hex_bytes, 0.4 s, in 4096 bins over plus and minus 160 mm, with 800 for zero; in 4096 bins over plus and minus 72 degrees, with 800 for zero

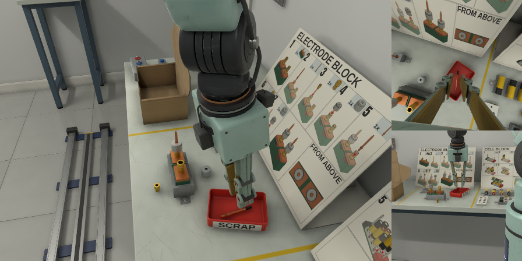R 87 504 430, 17 98 7, 36 0 -93, 24. Camera 574, -1 62 78, 100 1 0

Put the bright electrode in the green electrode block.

8306827257F28B780AD8B
